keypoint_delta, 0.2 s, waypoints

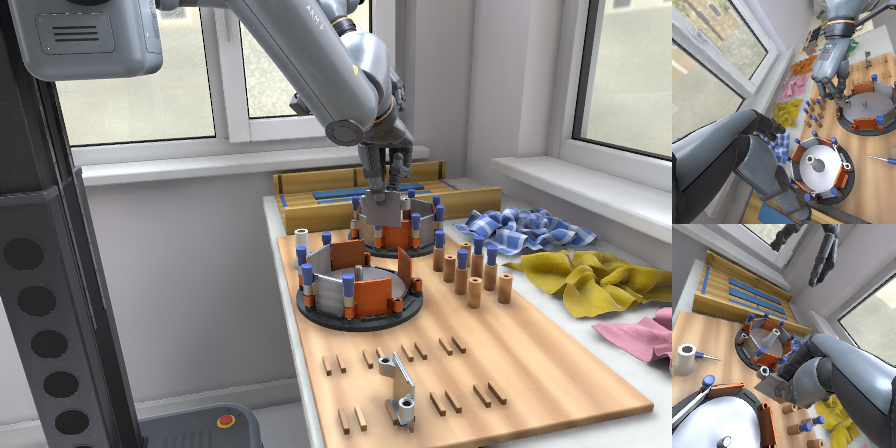R 63 203 698, 3 100 6, 45 -7 89, 0, tips 16 40 123, 24 53 125, 6 54 124, -14 42 56. L 51 93 923, 1 100 0, -81 1 59, 96, tips 17 13 122, 29 -106 123, 6 -107 125, -18 -107 121. Base. Camera 368, -1 34 94, 100 4 0

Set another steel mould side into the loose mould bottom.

R502544516500500501504499499t509538478i498477489m500484491r500500500 L500500500t500500500 B500500499
